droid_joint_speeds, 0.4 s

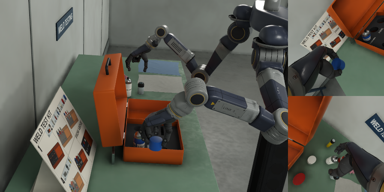R joints 25 35 -5 92 12 -91 -11, 555 -341 187, 0 0 -100, 100 -8 0, 66, tips 15 6 124, 24 87 125, 6 88 125, -10 41 66, -22 39 59. L joints 82 63 -67 86 76 -75 -26, 483 438 212, 0 0 -100, -94 35 0, 37, tips 15 -20 124, 24 -72 125, 6 -72 125, -10 -43 56, -22 -42 51. Torso joints 636. Base. Camera 569 1501 837, -3 -92 -40, -100 0 7

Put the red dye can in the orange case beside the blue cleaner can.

[0.16, 0.46, 0.11, -0.85, 0.05, 0.35, -0.22, 0.31, 0.000, 0.000, 0.000, 0.000, 0.000, 0.000, 0.000, 0.000, 0.000, 0.000, 0.000, 0.000, 0.000, 0.000, 0.000, 0.00, 0.00, 0.00, 0.00, 0.00, 0.00, 0.00, 0.77, 0.000, 0.000, 0.000, 0.000, 0.000, 0.000, 0.000, 0.000, 0.000, 0.000, 0.000, 0.000, 0.000, 0.000, 0.000, 0.000, 0.000, 0.000, 0.000]
